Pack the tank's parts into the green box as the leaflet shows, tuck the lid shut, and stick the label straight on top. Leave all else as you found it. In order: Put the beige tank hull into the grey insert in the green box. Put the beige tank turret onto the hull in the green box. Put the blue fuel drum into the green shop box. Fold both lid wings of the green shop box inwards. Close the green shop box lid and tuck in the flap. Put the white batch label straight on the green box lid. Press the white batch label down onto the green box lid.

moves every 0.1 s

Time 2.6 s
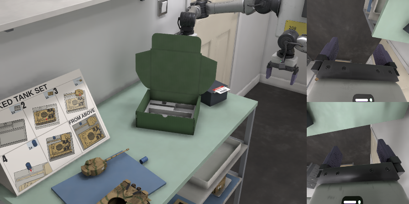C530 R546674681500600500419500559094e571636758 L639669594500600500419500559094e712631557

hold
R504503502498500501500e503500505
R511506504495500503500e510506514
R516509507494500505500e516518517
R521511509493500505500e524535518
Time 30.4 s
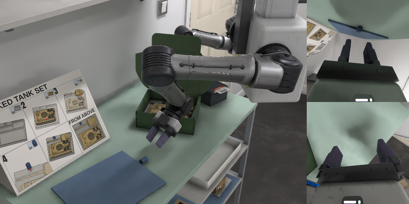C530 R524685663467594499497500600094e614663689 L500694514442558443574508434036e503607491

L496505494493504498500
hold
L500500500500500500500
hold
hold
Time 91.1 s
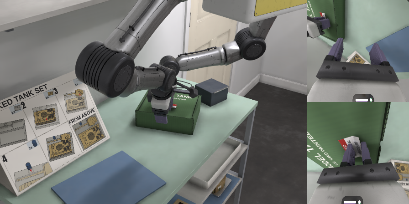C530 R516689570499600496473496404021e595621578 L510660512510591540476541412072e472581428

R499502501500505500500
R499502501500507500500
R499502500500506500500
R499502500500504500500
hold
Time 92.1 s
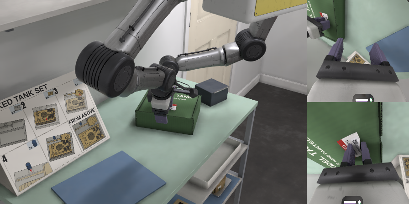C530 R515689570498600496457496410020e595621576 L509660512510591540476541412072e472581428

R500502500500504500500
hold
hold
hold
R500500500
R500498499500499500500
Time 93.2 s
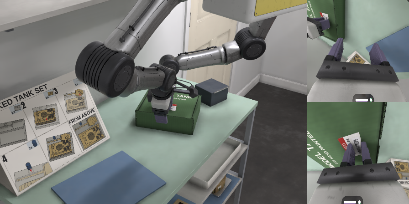C530 R516688569499600496475496403020e595621578 L510660512510591540476541412072e472581428

R500500500500497500500
hold
hold
hold
R500500498
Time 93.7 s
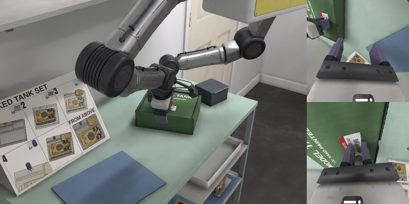C530 R516688569499600496477496403020e595621579 L509660512510591540476541412072e472581428

R499499496
R498495498
R497493502500499500500e498498507
R495496509497497500500e495495516
R494500514495496500500e492492521
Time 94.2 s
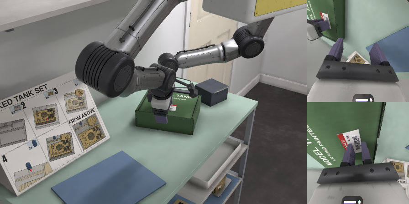C530 R514686570499600495479495402020e594620582 L510660512510591540476541412072e472581428

R496505511496497500500e494494514
R499509504e497498504
R501510499e497499501
R500508500e497498503
Re497497505
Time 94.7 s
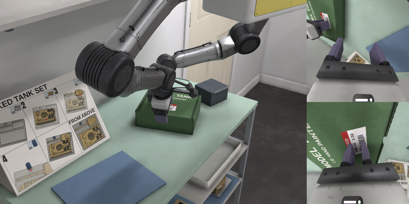C530 R514689573499600491482491402020e591618586 L510660512510591540476541412072e471581428

R499505501
R499505501500503501500
R499505501500506501500
R499505501500507500500
R499505501499507500500
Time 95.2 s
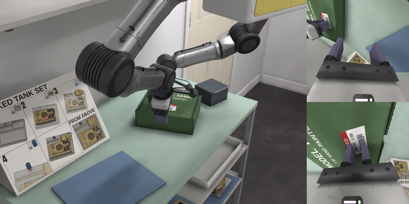C530 R513689573498600492476492403020e591618586 L510660512510591540476541412072e472581428

hold
R500505501500502500500
hold
hold
R500500500
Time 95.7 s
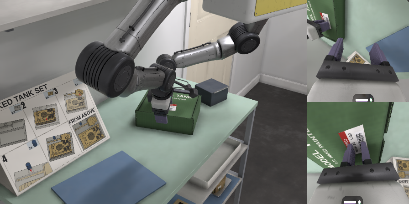C530 R513689573498600492472492404020e591618586 L510660512510591540476541412072e472581428

R500496498500498501500
R499496492503494500500
R498499487505491499500
R497503489503493499500
R499505496
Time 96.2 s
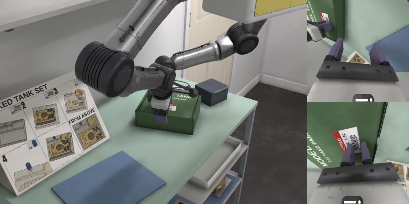C530 R512689569500600497482497402020e589618584 L509660511510591540476541412072e471581428

R500505500
R500505500
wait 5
R500504500
R500500499
R500496497
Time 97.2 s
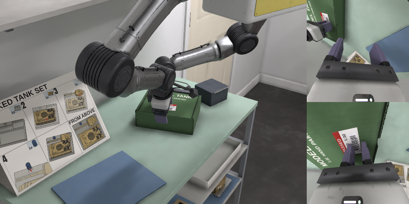C530 R512689569500600497482497402020e589618584 L509660512510591540476541412072e472581428

R499495491
R498498487
R498503490
R499506496
R500505500
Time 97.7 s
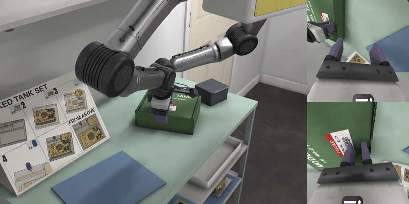C530 R511690565500600497482497402021e588618582 L510660512510591540476541412072e471581428

R500504500
hold
R500504500
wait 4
R502499500
R505495499
R514495498
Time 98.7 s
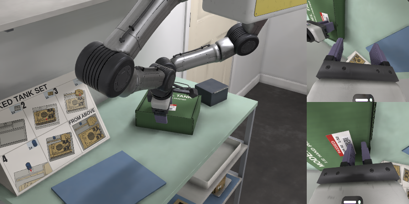C530 R512689564500600497482497402020e589618582 L509660512510591540476541412072e471581428

R521499497
R517504497
R506505499
R499505500
R499505500
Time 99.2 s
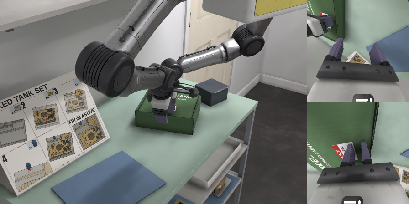C530 R518690563500600497482497402020e594620583 L510660512510591540476541412072e471581428

hold
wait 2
R500500501
R500495503
R501495509
R502498513
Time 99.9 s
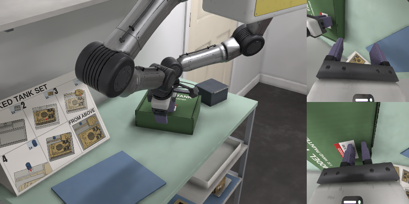C530 R518688565500600497482497402020e595619585 L509660512510591540476541412072e471581428

R502503510
R500505503
R500505500
R500504499
R500505499
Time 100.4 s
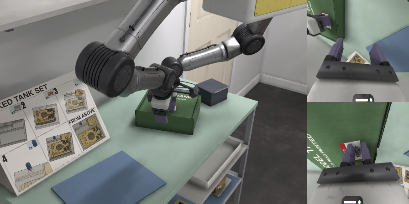C530 R519689568500600497482497402021e595619586 L510660512510591540476541412072e472581428

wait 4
R500504500
R500500500
R500496502
R501495508
R502498513
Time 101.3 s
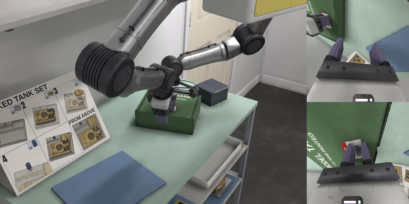C530 R519688569500600497482497402020e596619587 L509660512510591540476541412072e471581428

R502502510
R501505504
R500506500
R500505499
hold
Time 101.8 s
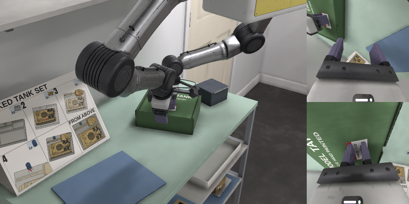C530 R520689572500600497482497402021e596618588 L510660512510591540476541412072e472581428

hold
hold
R503492499499500500540 L500500500500500500522
R508477497499500500540
R516462496500500501540
R523455494500500500540 L500500500
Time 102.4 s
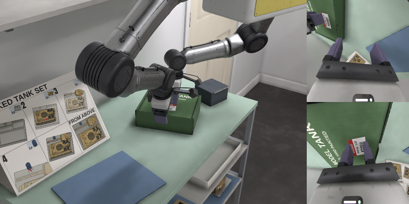C530 R522683571500600497482496402029e602619591 L509660512510591540476541412075e472581428

R523460494500500500540e523500508
R517469495500500500540
R509484497500500499540
R503495499500500499533
hold
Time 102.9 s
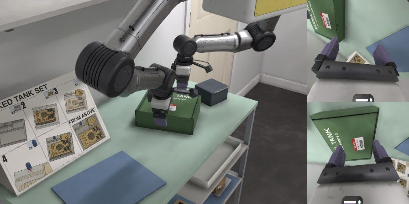C530 R531667568499600497482497402079e609618594 L509660512510591540476541412094e472581428

hold
hold
hold
hold
hold
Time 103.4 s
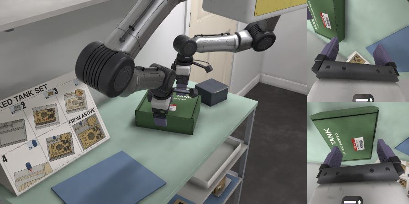C530 R531667568499600497482497402094e609618594 L509660512510591540476541412094e472581428

hold
hold
hold
hold
hold
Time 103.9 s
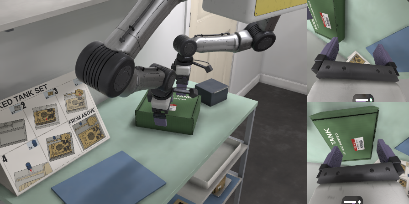C530 R531667568500600497482497402094e609618594 L509660512510591540476541412094e472581428

done
